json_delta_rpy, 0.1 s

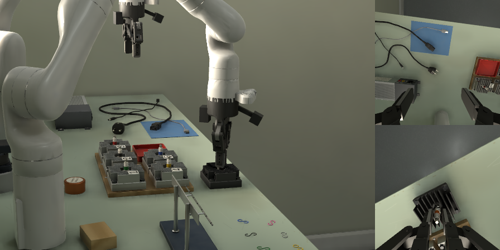R 516 -136 69, -1 0 -100, -56 -83 1, 18. L 432 357 260, 0 0 -100, 0 -100 0, 85. Camera -68 -1459 511, 34 91 -25, 94 -35 1

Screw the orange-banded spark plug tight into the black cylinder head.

{"right": {"position": {"x": -0.1, "y": -0.1, "z": 0.0}, "rotation": {"roll": 0.3, "pitch": -0.6, "yaw": 7.6}}}
